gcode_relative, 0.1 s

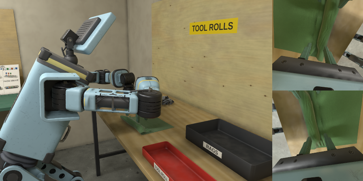R 474 -102 61, -1 15 -99, 99 14 1, 42. L 459 27 58, 2 -14 -99, -99 -14 0, 42. Base. Camera 11 -1136 501, 37 90 -24, 92 -39 -2

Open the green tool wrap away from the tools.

T1 G91 G1 X11.3 Y-3.4 Z-0.5 A-0.6 B-0.1 C0.0 S38.5
T2 G91 G1 X11.6 Y4.7 Z0.1 A0.9 B0.0 C0.0 S38.4
